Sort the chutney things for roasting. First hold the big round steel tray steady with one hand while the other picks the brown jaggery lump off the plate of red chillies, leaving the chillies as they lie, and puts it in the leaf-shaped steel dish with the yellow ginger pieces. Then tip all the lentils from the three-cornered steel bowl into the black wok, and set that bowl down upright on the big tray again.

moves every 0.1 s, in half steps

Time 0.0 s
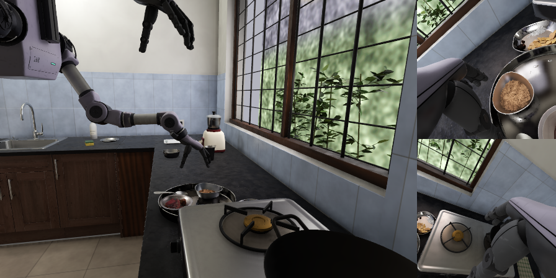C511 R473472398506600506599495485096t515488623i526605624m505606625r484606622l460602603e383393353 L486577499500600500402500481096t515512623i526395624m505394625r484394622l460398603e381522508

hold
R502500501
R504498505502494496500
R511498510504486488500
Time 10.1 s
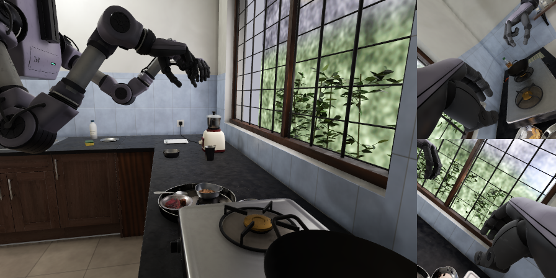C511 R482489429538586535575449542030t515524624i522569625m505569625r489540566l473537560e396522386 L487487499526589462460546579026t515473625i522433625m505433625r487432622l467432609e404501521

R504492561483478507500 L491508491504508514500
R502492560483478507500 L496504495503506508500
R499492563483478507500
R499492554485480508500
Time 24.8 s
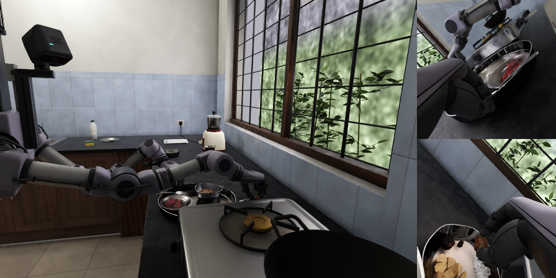C511 R547595459533594507584467544017t515531624i522564625m505563625r488543555l472540550e434570423 L463606501530590468439544566000t515458624i521446626m505445626r488443622l471450609e370601498

R512538507
R510544507
R506542506
R504536502
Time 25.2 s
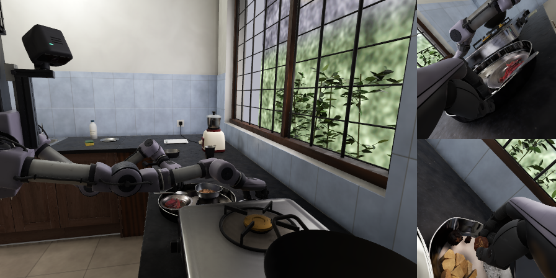C511 R549603460533594507584468544017t515531624i522564625m505563625r488543555l472540550e435565424 L463606501530590468439544566000t515458624i521446626m505445626r488443622l471450609e370601498

R502524501 Lt503482493i499512495m500508496r500502499l500500501
R500512500
hold
hold
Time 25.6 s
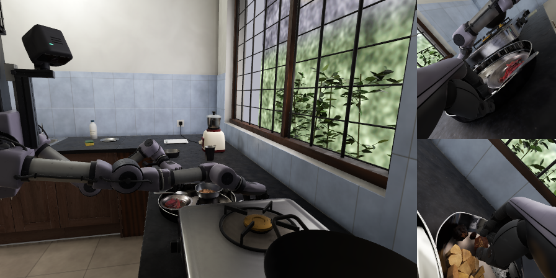C511 R549607460533594507584467544017t515531624i522564625m505563625r488543555l472540550e436563424 L463606501530590468439544566000t515458624i521446626m505446626r488442622l471450610e370601498

hold
hold
R500504500
hold
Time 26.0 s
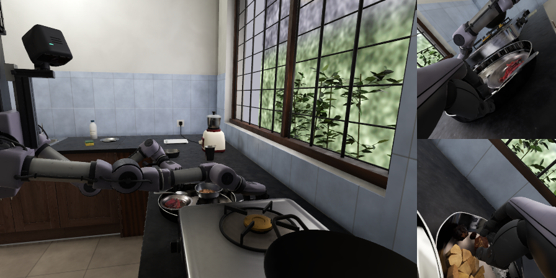C511 R549607460533594507584467544017t515531624i522564625m505563625r488543555l472540550e436563424 L463606501530590468439544566000t515458624i521446626m505446626r488442622l471450610e370601498

hold
Rt501513496i499492497m500494497
Rt500504499i500497499m500498499
Rt500499500i500501500m500501500
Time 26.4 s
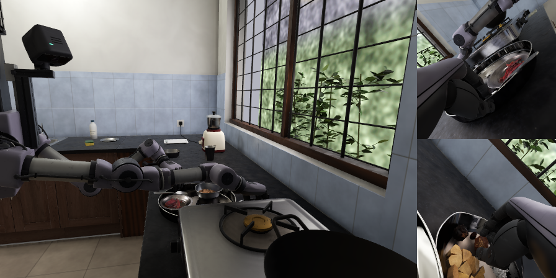C511 R549607460533594507584467544018t515531624i522565625m505563625r488543555l472540550e436562424 L463606501530590468439544566000t515458624i521446626m505446626r488442622l471450610e370601498

hold
Ri500501500m500501500
Rt500499500m500501500
Rt500497500i500502500m500503500
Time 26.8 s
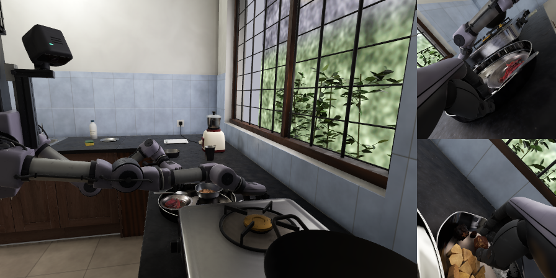C511 R549607460533594507584467544021t515530624i522567625m505565625r488543555l472540550e436562424 L463606501530590468439544566000t515458624i521446626m505446626r488442622l471450610e370601498

Rt500496500i500504500m500503500
hold
Rm500501500
Rt500498500i500500499
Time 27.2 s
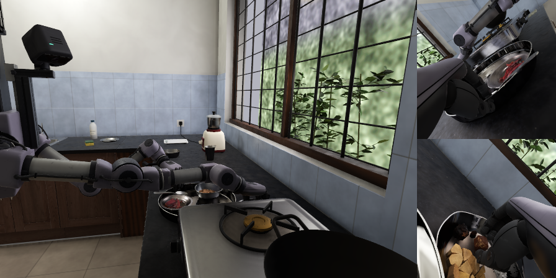C511 R549607460533594507584467544027t515527624i523570625m505568625r488543555l472540550e436562424 L463606501530590468439544566000t515458624i521446626m505446626r488442622l471450610e370601498

Ri500499500
hold
hold
hold
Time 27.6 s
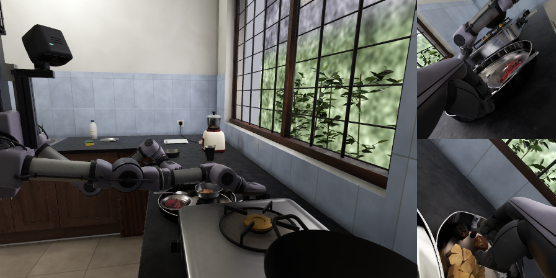C511 R549607460533594507584467544028t515526623i522569625m505568625r488543555l472540550e436562424 L463606501530590468439544566000t515458624i521446626m505446626r488442622l471450610e370601498

hold
Rt500498501 Lm500509495r500501500
hold
hold
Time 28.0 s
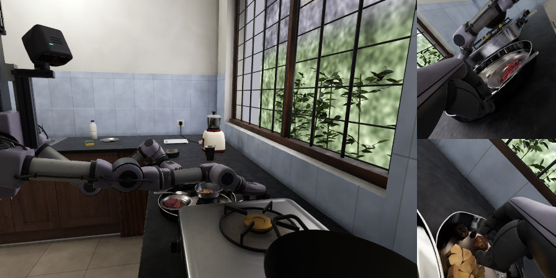C511 R549607460533594507584467544028t515526624i522569625m505568625r488543555l472540550e436562424 L463606501530590468439544566000t515458624i521446626m505446625r488442622l471450610e370601498

hold
R497482501 Lt502489496i499508497m500505497
R496462500 Lt500498500i500501500m500501500r500501500
R486438501502496501500m500501500r500498504l500499503 Lt500501500i500499500m500499500r500499500
